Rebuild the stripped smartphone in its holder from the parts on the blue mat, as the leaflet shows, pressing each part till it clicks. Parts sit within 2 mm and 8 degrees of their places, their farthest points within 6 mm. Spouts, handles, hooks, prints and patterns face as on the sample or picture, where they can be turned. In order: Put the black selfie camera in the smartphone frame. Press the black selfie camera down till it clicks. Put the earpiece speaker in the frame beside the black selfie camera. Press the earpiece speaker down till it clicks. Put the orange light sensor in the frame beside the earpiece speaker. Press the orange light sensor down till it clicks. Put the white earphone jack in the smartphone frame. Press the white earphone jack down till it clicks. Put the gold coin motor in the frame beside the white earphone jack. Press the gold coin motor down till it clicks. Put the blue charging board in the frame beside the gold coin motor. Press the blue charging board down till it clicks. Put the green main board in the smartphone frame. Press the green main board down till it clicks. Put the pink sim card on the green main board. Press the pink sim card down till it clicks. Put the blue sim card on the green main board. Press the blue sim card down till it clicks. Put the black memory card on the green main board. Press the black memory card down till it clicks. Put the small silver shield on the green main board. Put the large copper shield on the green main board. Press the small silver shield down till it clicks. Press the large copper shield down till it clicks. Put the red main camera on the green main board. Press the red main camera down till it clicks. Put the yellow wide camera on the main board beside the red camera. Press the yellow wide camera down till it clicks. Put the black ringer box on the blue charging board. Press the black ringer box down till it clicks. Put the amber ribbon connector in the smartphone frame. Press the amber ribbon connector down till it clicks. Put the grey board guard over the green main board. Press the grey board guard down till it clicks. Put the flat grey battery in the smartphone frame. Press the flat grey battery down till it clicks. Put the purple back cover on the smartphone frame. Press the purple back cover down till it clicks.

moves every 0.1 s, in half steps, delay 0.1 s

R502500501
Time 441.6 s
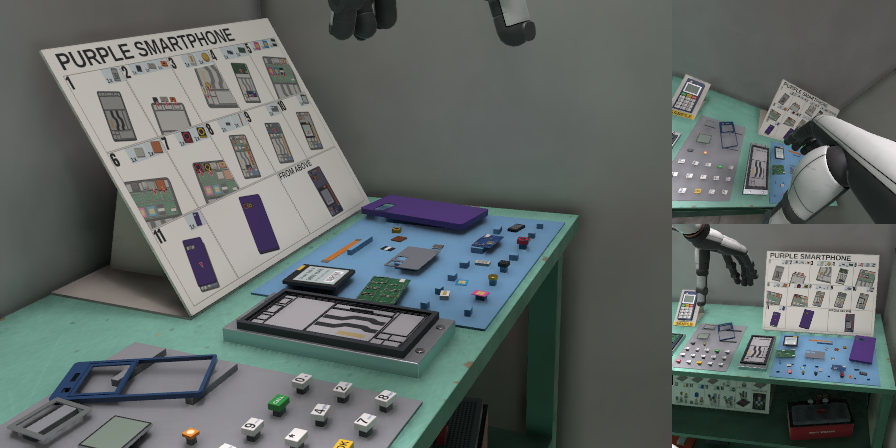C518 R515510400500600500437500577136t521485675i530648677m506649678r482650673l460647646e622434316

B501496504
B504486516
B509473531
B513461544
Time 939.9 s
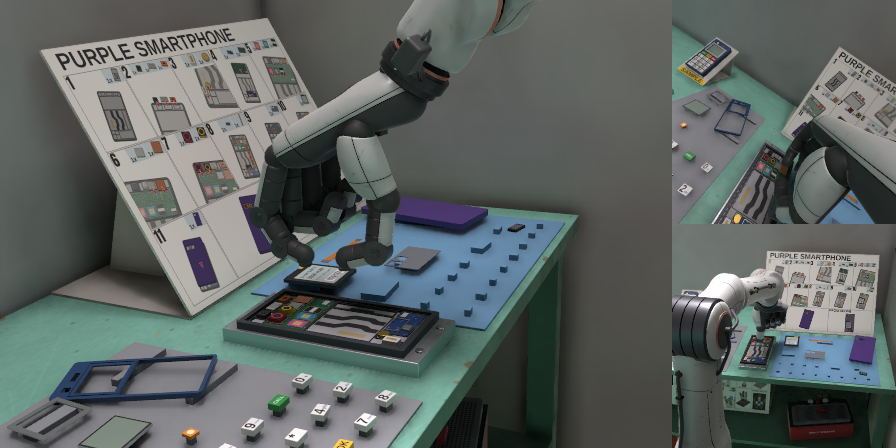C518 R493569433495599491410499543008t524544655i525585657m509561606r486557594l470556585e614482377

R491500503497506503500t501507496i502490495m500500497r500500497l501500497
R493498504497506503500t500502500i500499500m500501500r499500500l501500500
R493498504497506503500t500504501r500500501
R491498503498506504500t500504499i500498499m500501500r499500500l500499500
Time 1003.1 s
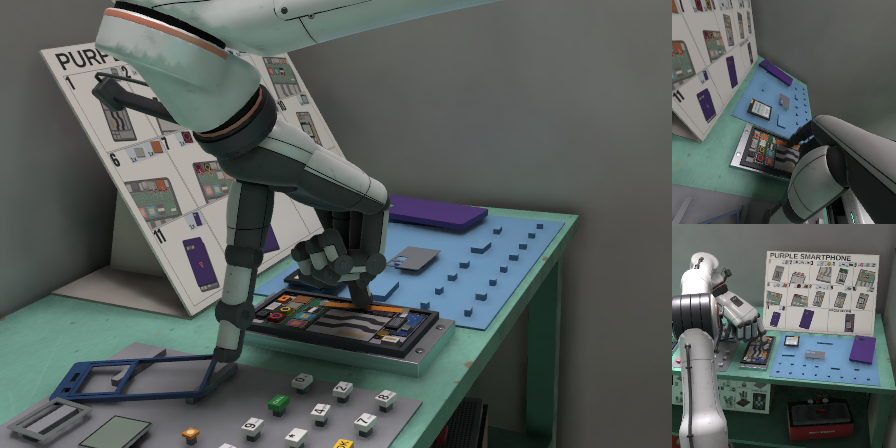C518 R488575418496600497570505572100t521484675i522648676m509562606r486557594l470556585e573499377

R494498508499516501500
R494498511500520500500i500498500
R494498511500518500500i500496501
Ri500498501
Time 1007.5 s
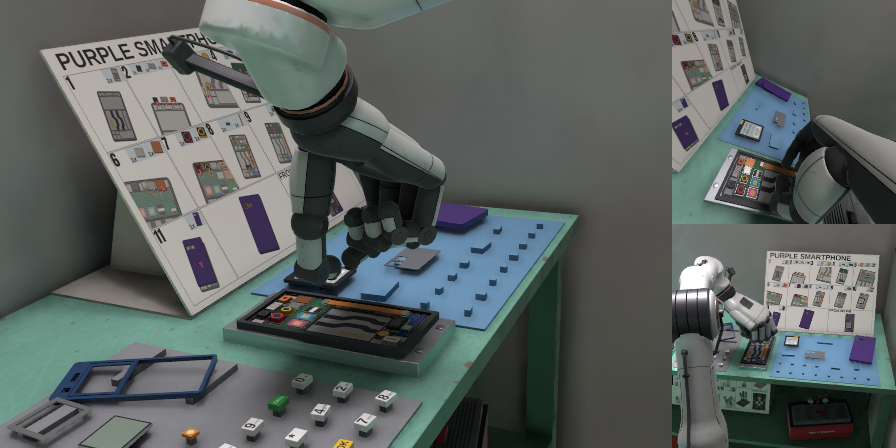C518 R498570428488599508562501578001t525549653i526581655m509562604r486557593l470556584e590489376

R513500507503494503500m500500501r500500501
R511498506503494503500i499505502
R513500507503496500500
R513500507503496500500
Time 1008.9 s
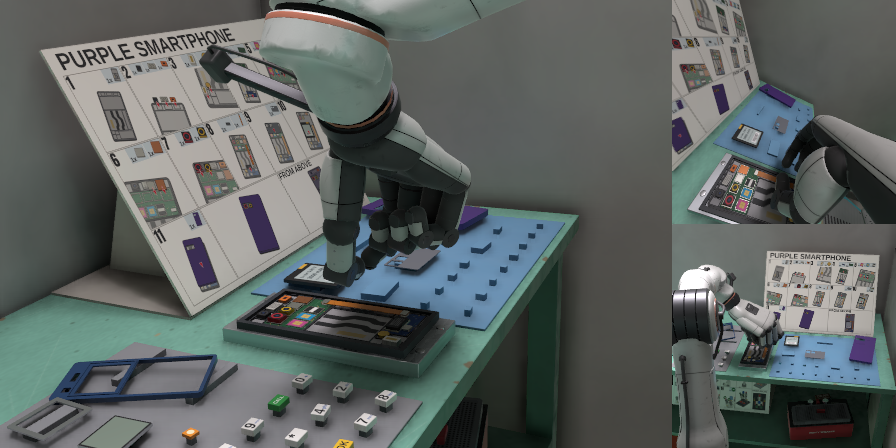C518 R503572432485598512556499583001t525550654i526583656m509562605r486557594l470555585e597486375

R503508500t500506500i500496500
R503520500
R503528500i501495500
R501528501t500503500i501495500
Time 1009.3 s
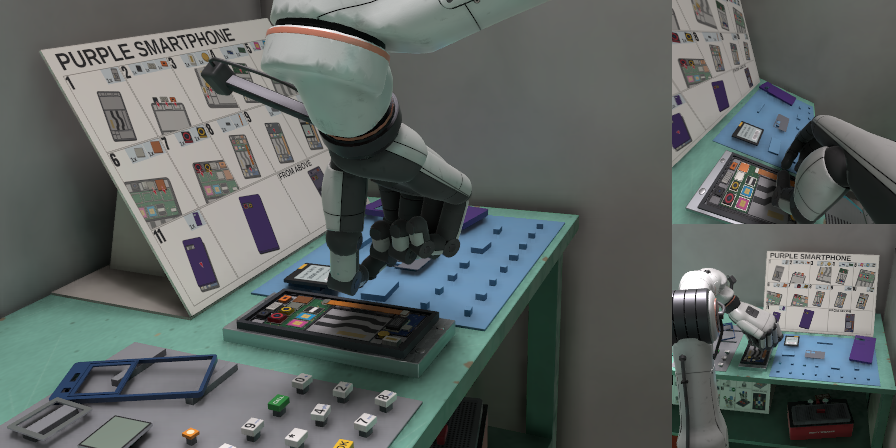C518 R503576432485598512556499583000t525556654i526580657m509562605r486557594l470555585e596486375

R503524500t500503500
R503518500i500495500
R503512500t500500499i500498499r500500499
R501510501t501507496i501491495m500500497r500500497l500500497
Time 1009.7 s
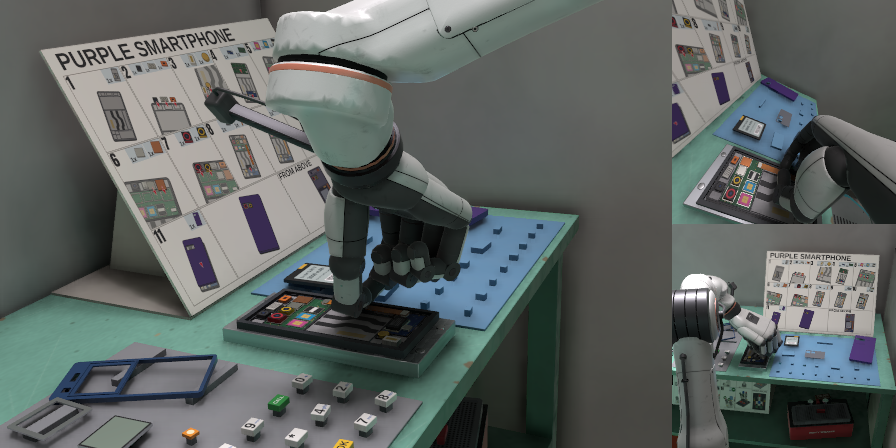C518 R503580432485598512556499583000t525557655i526576657m509562605r486557594l470555585e595487375

R501512501t501505498i501495497m500500495r500500496l501500496
R503516500i501495498r500500496
R504526499t501512495i502488494m500500495r500500496l501501496
R503536500t503520490i504481489m500500496r500500496
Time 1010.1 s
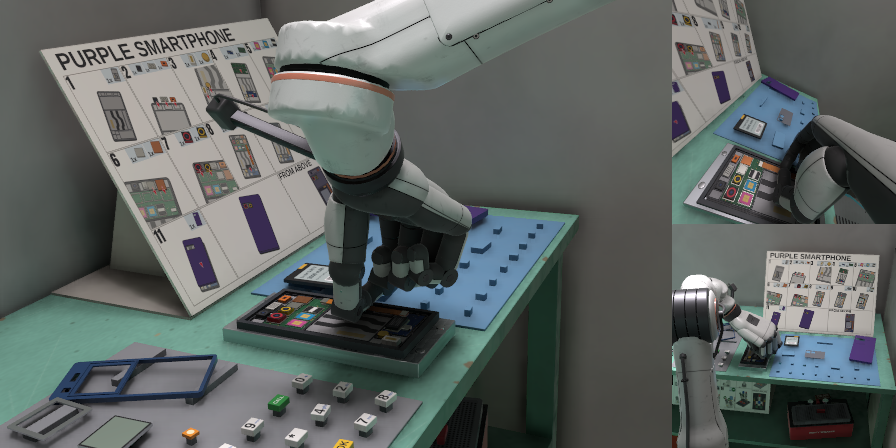C518 R503581432484598512556499583000t525559652i527574655m509562600r486557589l471556580e594487375

R503536500m500500496r500500496l500501497
Rm500500496r499501496l500501497
Rm500500496r499501496l500501497
Rt499496503i499501503m499500510r500500508l500499507
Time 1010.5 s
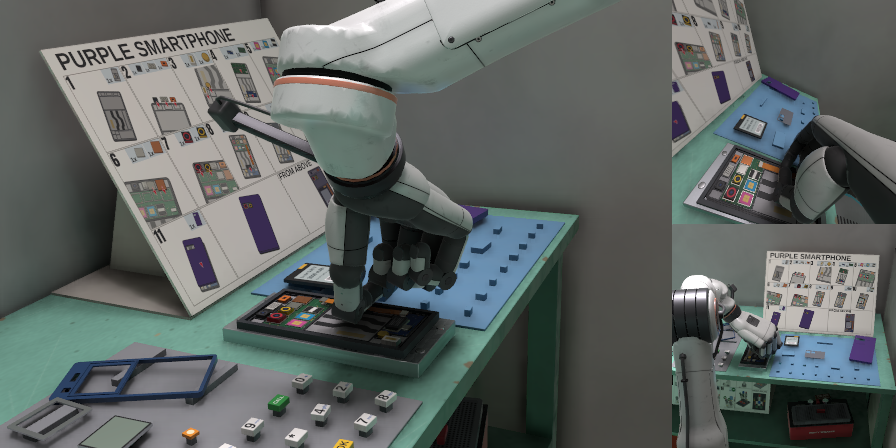C518 R503582433484598513556499583000t525559651i527574654m509562595r486557585l470557577e594487375

R504530499t499499503i499500503
R504512499
R506488500499498496500t499493504i498508503
R508470512500490497500t500488503i498513502
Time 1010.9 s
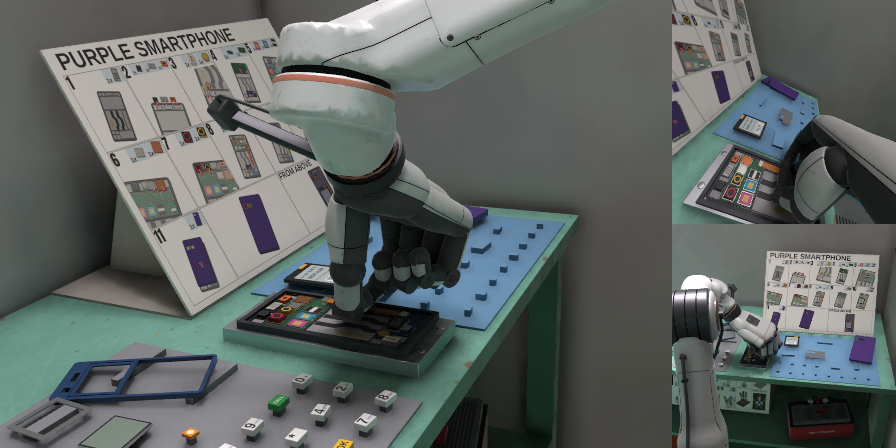C518 R503581432485598512555498583000t524557654i526576656m509562605r486557593l470556584e595487375

R511458523500480500500t500484501i498517500
R515464530501472501500t500482500i498518500
R515478533503466500500t499485501i498514500
R516488531501466499500
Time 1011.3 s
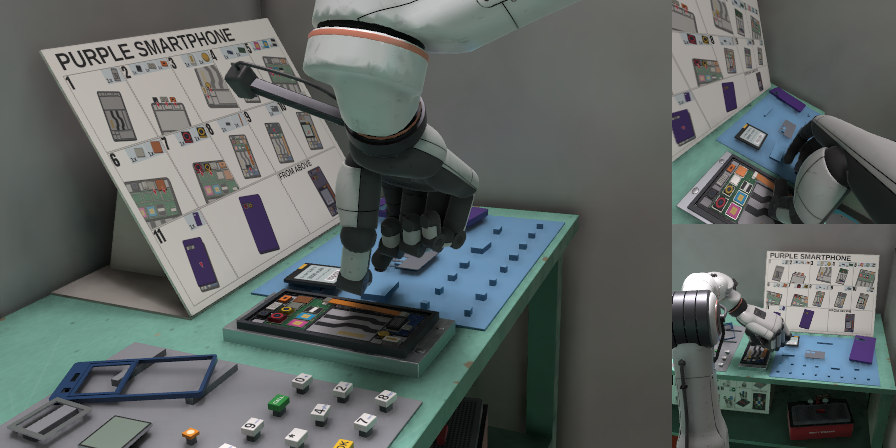C518 R506574438484598509537497593022t524536655i524597657m508562606r486557593l470556584e604484375

R515492530500466500500t499496500
R515492533501466501500t500499499
R515494533503466500500
R513496534503466500500
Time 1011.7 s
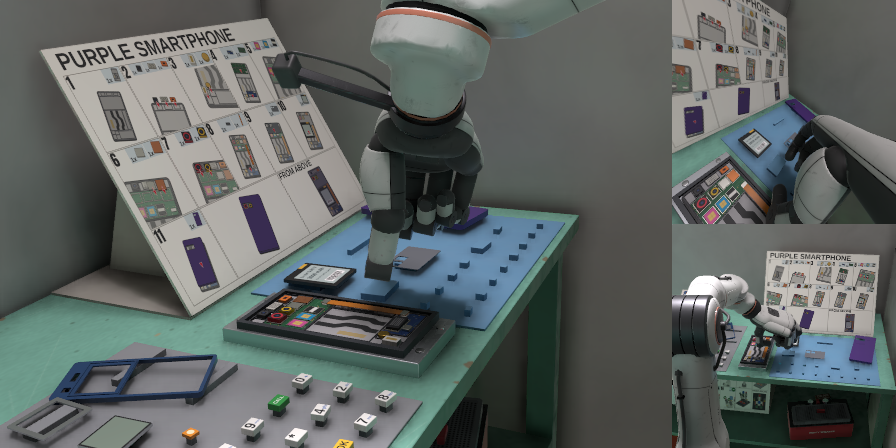C518 R508573444483598506515497599028t523532655i523600657m508562606r486557593l470556584e611482374

R513498534503466500500
R513498531500466500500
R513498531500466500500
R513498534501466501500
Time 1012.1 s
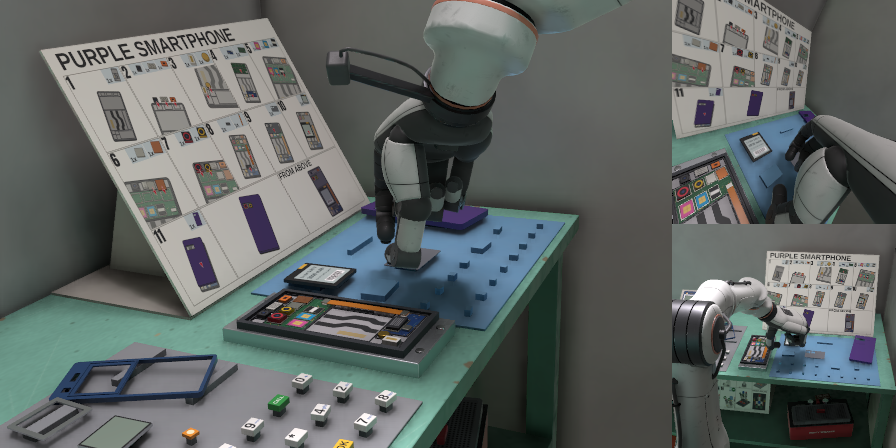C518 R511573451483599501488497599028t523532655i523600657m508562606r486557593l470556584e618481373

R513498534503466500500
R513498534501466499500
R512498533500466500500
R512498533501466501500
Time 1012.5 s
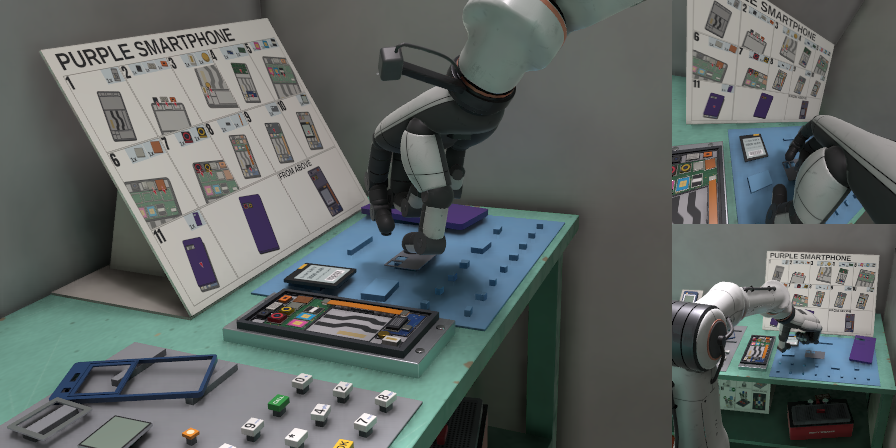C518 R513573459485599497462497593028t523532655i523600657m508562606r486557593l470556584e620481373

R512498533501468501500
R512500533500470500500
R511502531501470499500
R511502531501468499500
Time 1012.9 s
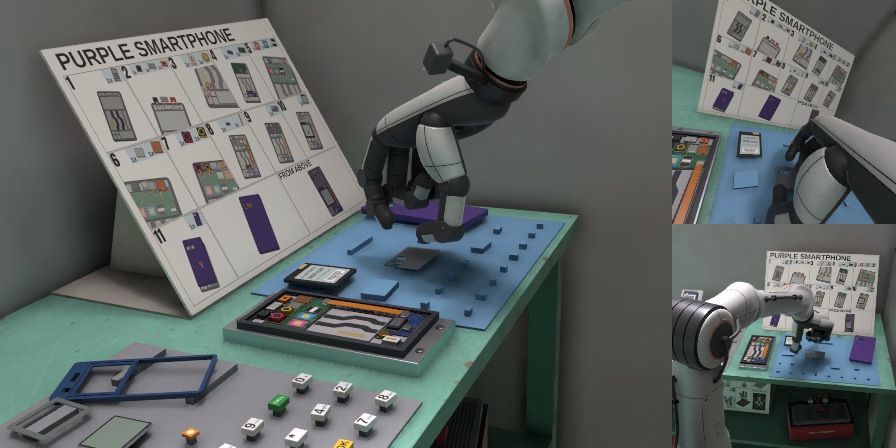C518 R516573466486599494440497580028t523532655i523600657m508562606r486557593l470556584e619481376

R512504530500466500500
R511508534500466500500
R512514536501468499500
R511518526500478500500
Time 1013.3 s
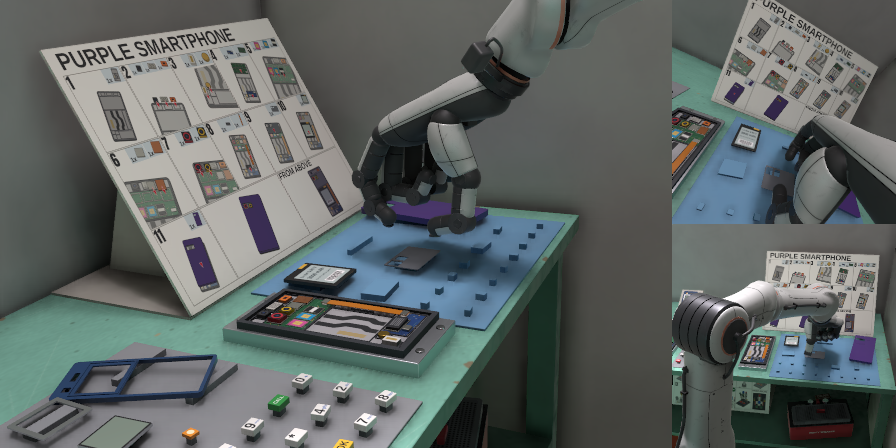C518 R518575474490599492420497560028t523532655i523600657m508562606r486557593l470556584e614483385

R507516513500488500500
R501510504
hold
hold
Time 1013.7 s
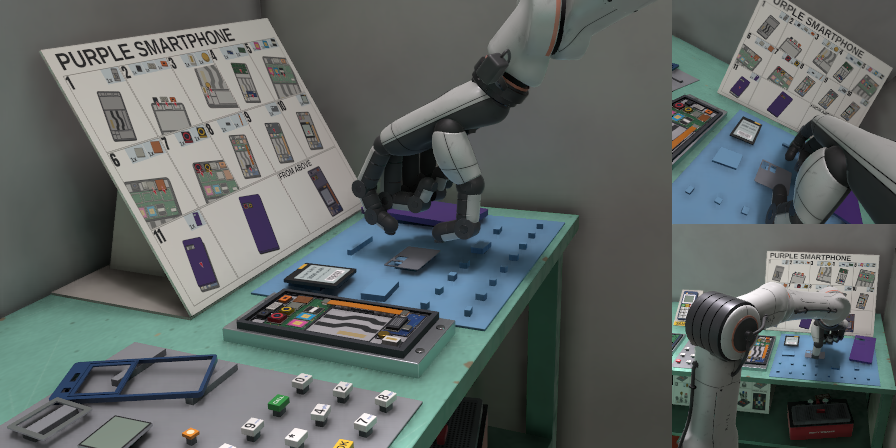C518 R519578476491599491417497556028t523532655i523600657m508562606r486557593l470556584e613484387

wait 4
R501498499
hold
hold
R499488493500506500500t501506500i501496500
R496478484500514500500t501507500i501495500
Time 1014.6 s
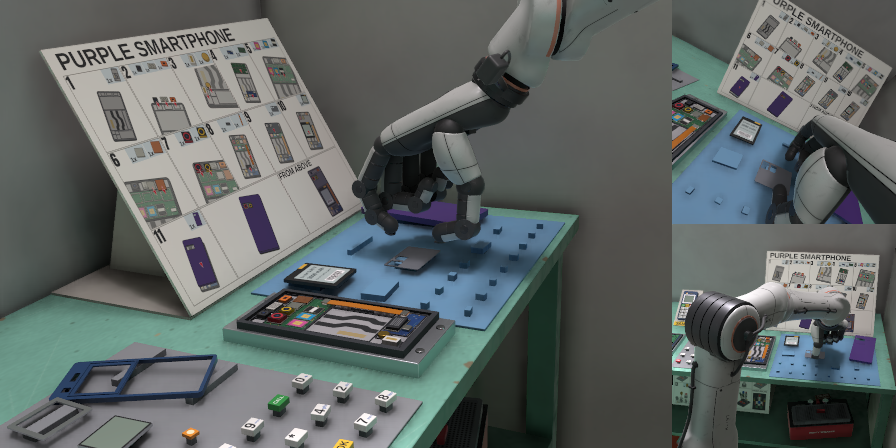C518 R519578475491599491418497557028t523532655i523600657m508562606r486557593l470556584e613483387

R494478473500524500500i501495500
R491484467501532501500t500503500i500495500
R489488466501534501500t500502500i500495500
R491492467501532501500i500495500
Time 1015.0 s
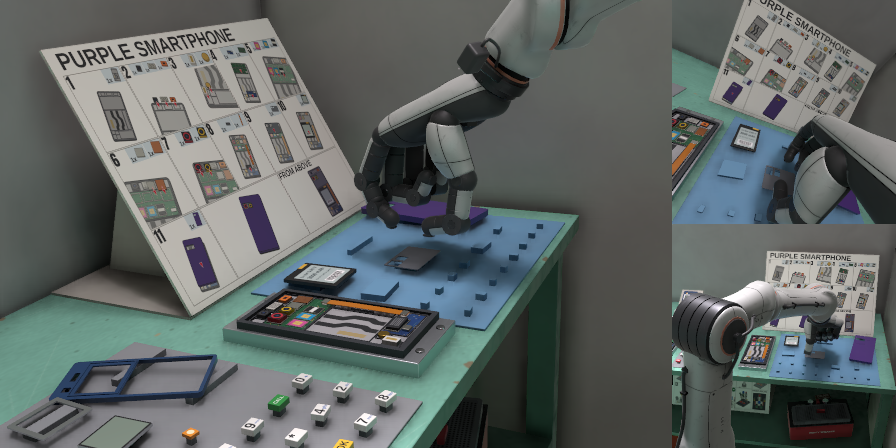C518 R517574470488599493430497572018t524539655i524594657m508562605r486557593l470556584e617482379

R491496467500532500500t500502500i500494500
R491496467500532500500t500502500i501494500
R489496466500532500500t500503500i501494500
R488496467500534500500t500503500i501494499
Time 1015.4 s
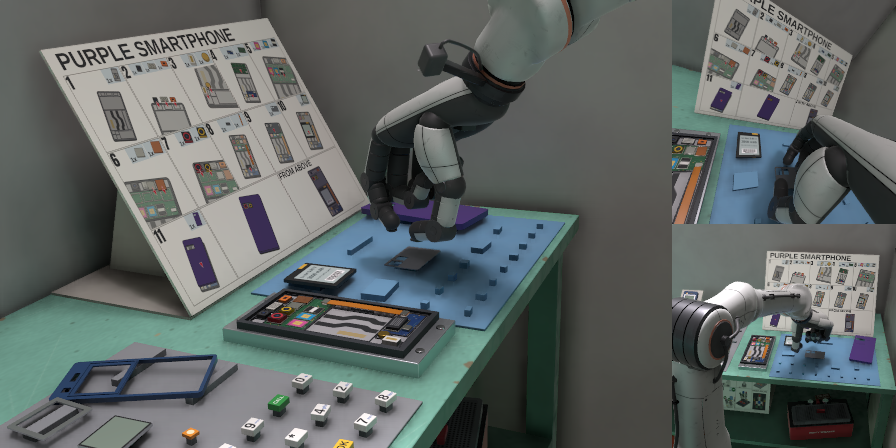C518 R515573464486599496448496585013t524541655i525589657m508562605r486557593l470556584e619481375

R489500466500536500500t500504500i500494500
R489500466500536500500i500494500
R488500464499536501500t500504500i500495500
R487500466499536501500t500504500i501494499
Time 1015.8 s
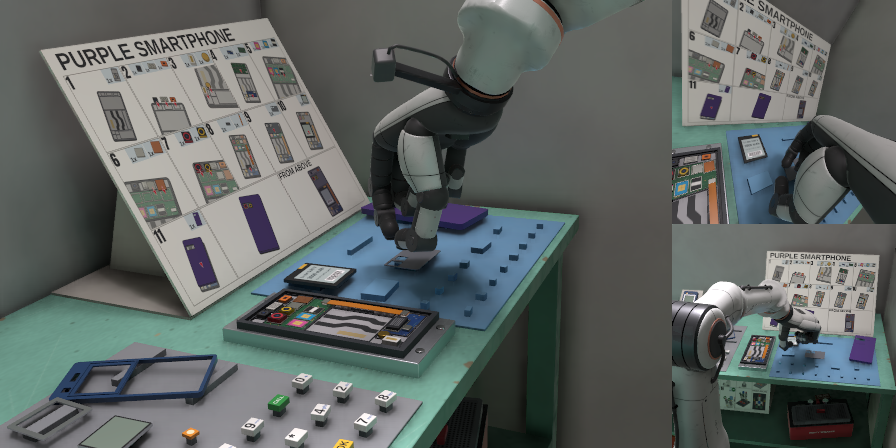C518 R512572456484599501475495597005t524546655i525582658m508562605r486557593l470556584e619481373

R489500466499536501500t500504500i501494499
R489500466500536500500t500504500i501494500
R488500464500536500500t500505500i501495500
R487502466499536501500t500505500
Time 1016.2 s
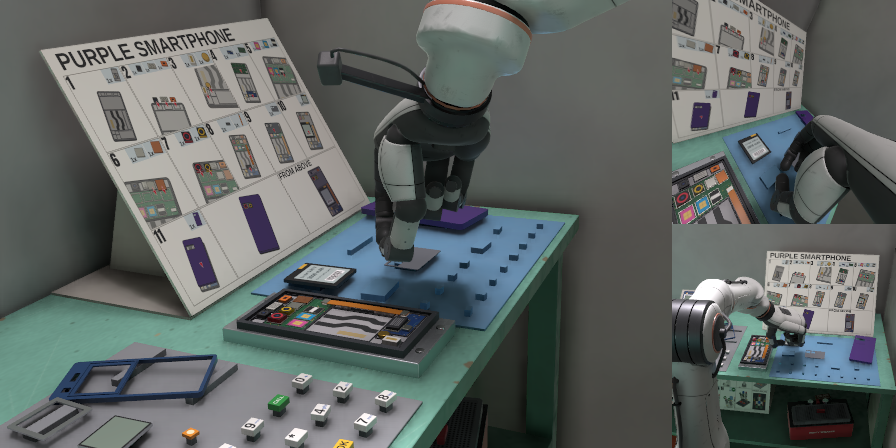C518 R510572449483598505499495600000t524550655i527577657m508562605r486557593l470556584e616481373

R488504467496536501500t500505499
R489504466496536501500t500505500
R488504464497534500500t500505500i499500500
R488506464497534500500t500501500
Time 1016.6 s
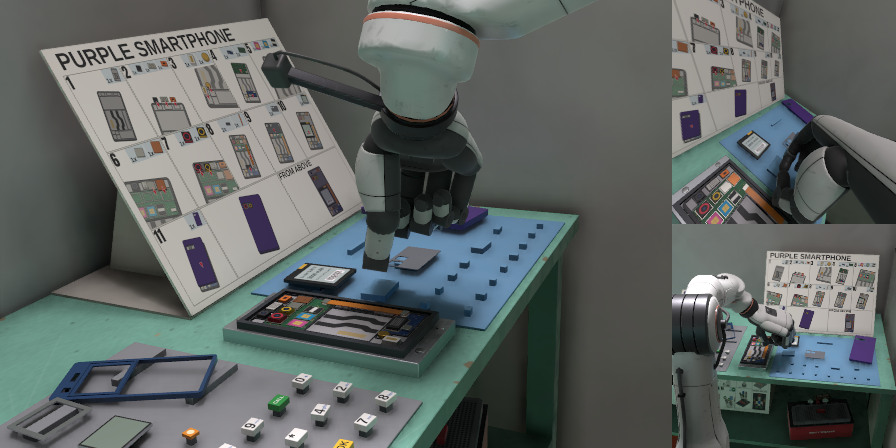C518 R506572441483598510530496595000t524556655i527574657m508562605r486557593l470556584e606483374

R488510464496534501500t500502498i500497498m500500498r499500499l500500499
R487516463496534501500m500500496r499500496l500500497
R491518470497526500500m500500495r500500496l501500496
R495518483497512500500m500500495r500500496l501501496
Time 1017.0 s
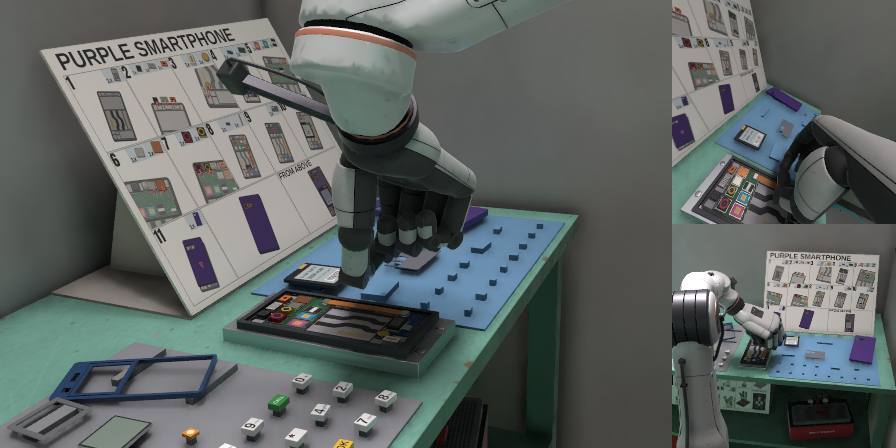C518 R504574435484598513551497586000t524556655i527574657m509562604r486557592l469556583e599485375

R499512493497504500500i501498499m500500496r500501497
Rm500500497r500501497l500501498
Rr500501498
Rm500500499
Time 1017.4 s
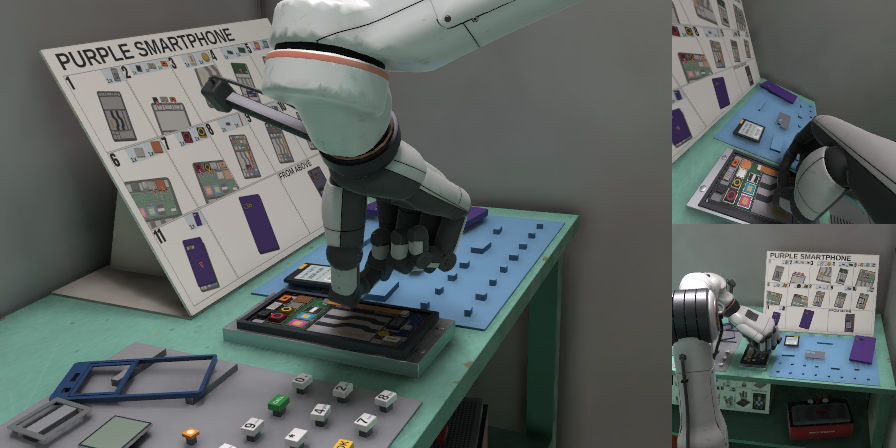C518 R503577432485598513556498583000t524556654i527574657m509562598r486558587l470557579e595487375

Rm500500499
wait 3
Rt500501499
hold
R504500502
hold
hold
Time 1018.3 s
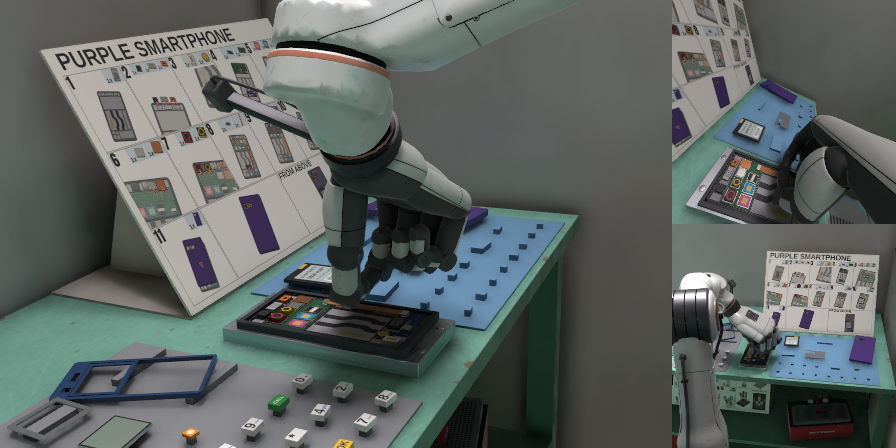C518 R503577432485598512556498583000t524556654i527574657m509562597r486558587l469557578e595486375

hold
R501504499
R503510500
R503510500
R503508500
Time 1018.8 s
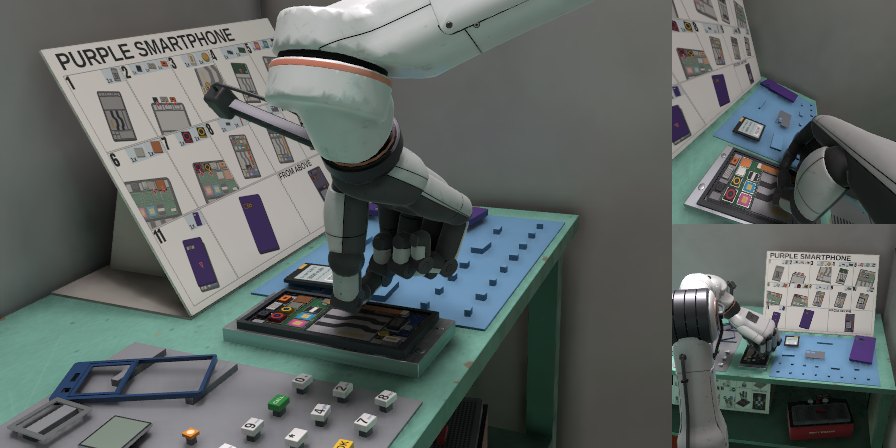C518 R503579432485598512556498583000t524556654i527574657m509562597r486558587l469557578e595487375

R503508500
R501510501
R500512500
R501516499t501505498i501495497
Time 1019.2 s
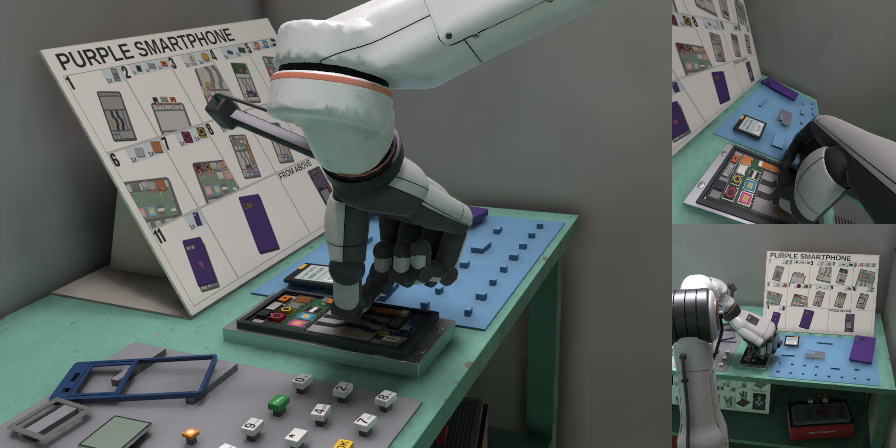C518 R503581432485598512556498583000t524556654i527573656m509562597r486558587l469557578e595487375

R503530500499500499500t502513494i502488493
R503544500t503521490i503481488m500500498r500501497l500500498
R504544502m500500496r500501496l500501497
Ri500483492m500500496l501501497
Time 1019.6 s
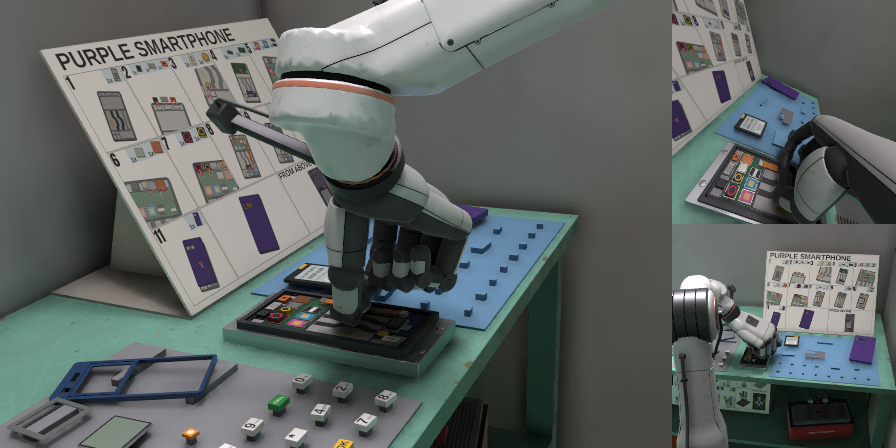C518 R502582432484598513556498583000t524558650i530571653m509562596r486558585l469557577e594487375

Rm500500496r499501496l501501497
Rm500501497l500501497
R507540499m500501497r499501497
R507530499m500501498r500502498
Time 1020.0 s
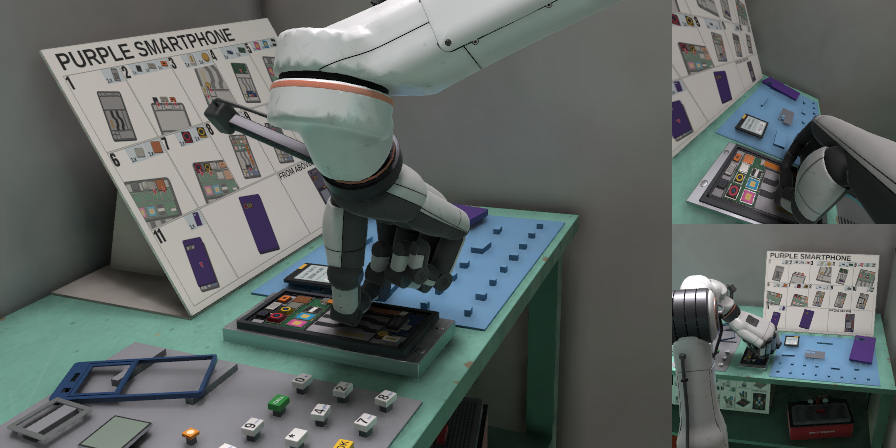C518 R502582432484598513555498583000t523558650i527572653m509563591r486559581l469559573e594487375

R508518500
R506498500i503483491
R506482500
R504474502i504482489
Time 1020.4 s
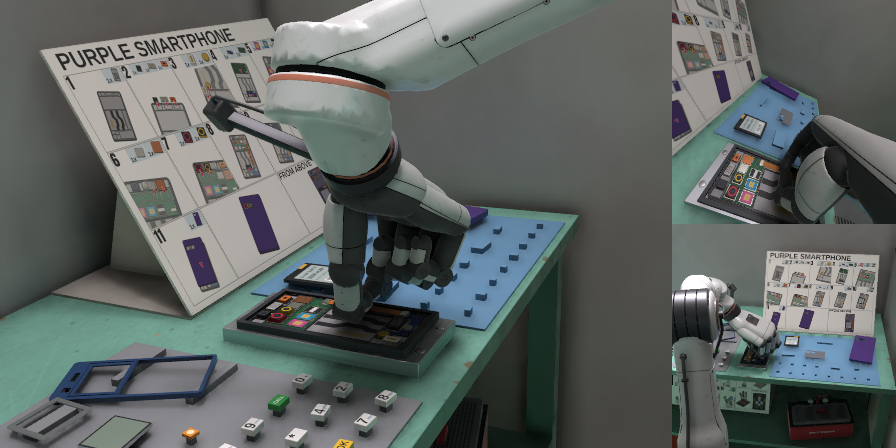C518 R503580432486598512556498583000t523559653i527572655m509564589r486561579l469559573e594487375

R501476501t505519490
R500488500
hold
R503498500
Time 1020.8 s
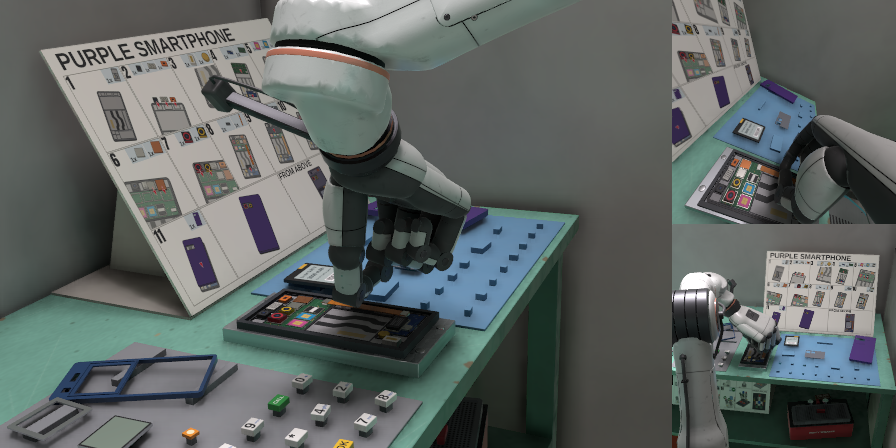C518 R503577432485598512556498583000t522559653i527572656m509564589r486561579l469559573e595487375

hold
hold
Rt505516491i504484489m500501497r499502498l500501498
R501500501t504511494i503489493m500501496r500501497l500501497
Rt503506496i502494495r500501497
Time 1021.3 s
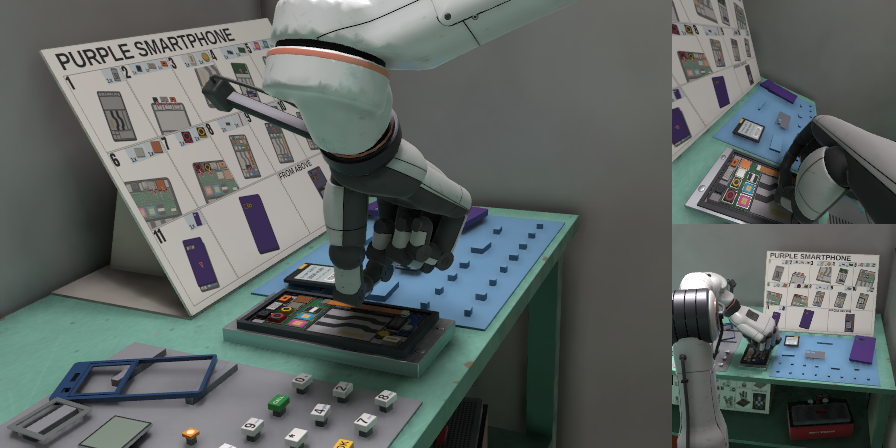C518 R503577432485598512556498583000t523558653i527572656m509564589r486561579l469559572e595487375

R503500500t502502498i501498498m500501496r500501497l500501498
Rt501497501i500503501m500501499r499502498
Rt501497501i500503501m500499504r500499503l501499503
Rm500498508r500498506l502498505
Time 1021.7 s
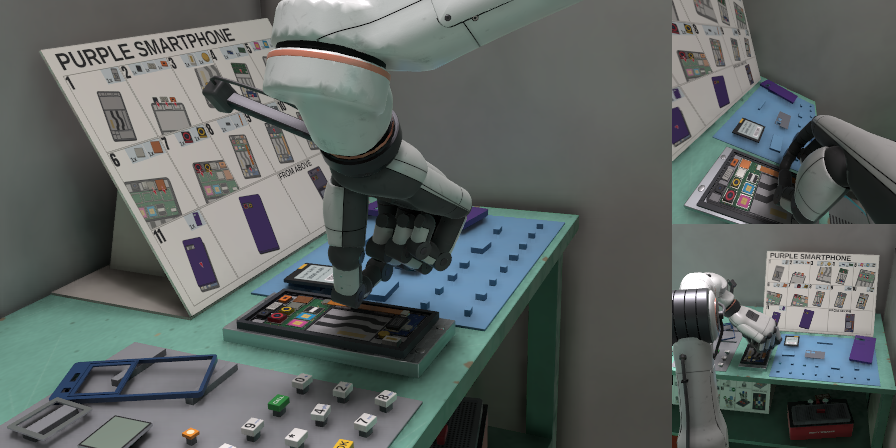C518 R503577432485598512556498583000t523557653i527574655m509565584r486562576l468561569e595487375

Rt501500500i501500500m500498509r500497507l502497506
Rt502510496i502491495m500499507r500498506l501498505
Rt503518491i503483490m500500503r500499502l501499502
Rt503519489i503482488m500500498r500501498l500501499
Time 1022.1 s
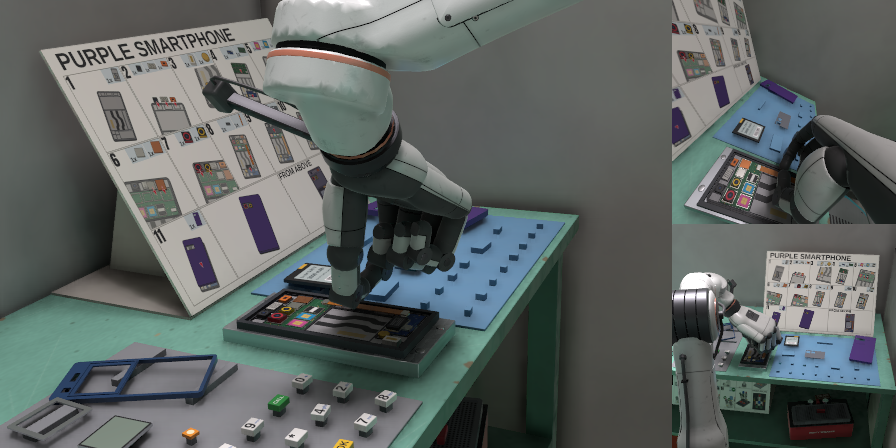C518 R503577432485598512556498583000t524556653i528574656m509563594r486559583l469558575e595487375

R503498503t502512493i502488492m500500496r500501496l500501497
Rt502507496i503493495m500500496l500501497
Rt501502498i502497498m500501496r500501496l500501497
Rt500497501i501502501m500501496l500501497
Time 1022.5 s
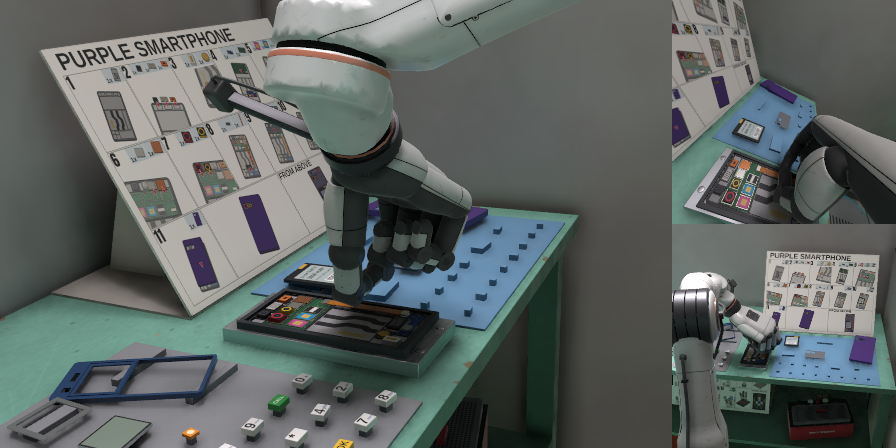C518 R503577433485598512556498583000t524558652i528573655m509563590r486560581l469559573e595487375

Rt500495502i499504502m500501497r499502498l500501498
R504496499500496500500t500496501m500500502r500500502l501500502
R509490495500488500500t500499500i499500500m500499506r500499505l502498504
R514484492501478501500t501510496i501490495m500499507r500498506l502498505
